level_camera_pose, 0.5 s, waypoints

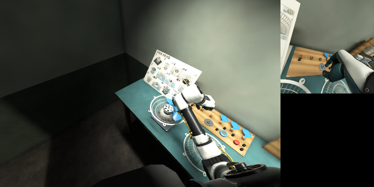R 367 557 419, 14 98 10, 97 -16 19, 5, tips 15 33 124, 16 61 125, 7 43 74, -10 40 66, -22 39 60. Base. Head -15 46. Camera 708, 0 72 69, 100 0 0
R592639355514598510597484519005t500500500i500500500m500500500r500500500l500500500 B500500500 E500500

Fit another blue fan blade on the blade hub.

R623652354521597514591486462005i500499500
